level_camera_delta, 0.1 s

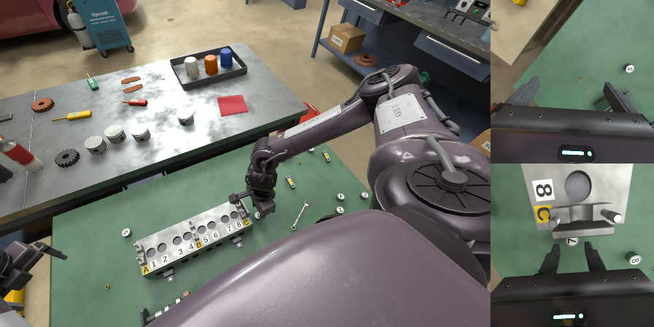R 49 726 325, 0 100 0, -44 0 90, 42. L -497 607 90, 0 100 0, 41 0 91, 110. Base. Head -36 54. Camera 789, 0 81 59, 100 0 0

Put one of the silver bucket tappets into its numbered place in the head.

R500508500500500500500 L500500500
